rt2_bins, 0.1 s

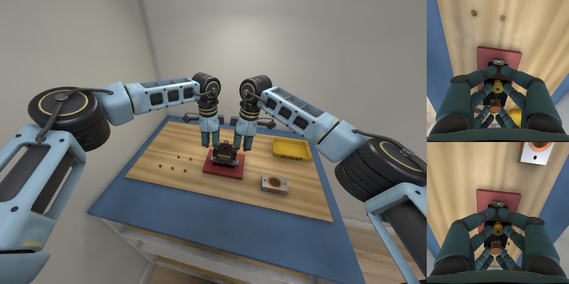R 567 -24 985, -1 8 -100, -100 -4 1, 2, tips 19 -11 128, 19 8 127, -19 17 130, -19 -16 131. L 571 83 984, 0 -8 -100, 100 4 0, 5, tips 19 12 129, 19 -10 128, -19 -16 131, -19 16 131. Base. Camera 138 13 1385, 74 11 -67, 15 -99 0

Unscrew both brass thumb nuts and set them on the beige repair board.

0 130 129 127 128 128 156 255 128 127 128 128 128 128 128 128 128 128 128 128 126 127 128 128 128 156 255 128 128 128 128 128 128 128 128 128 128 128 128 128 128 128
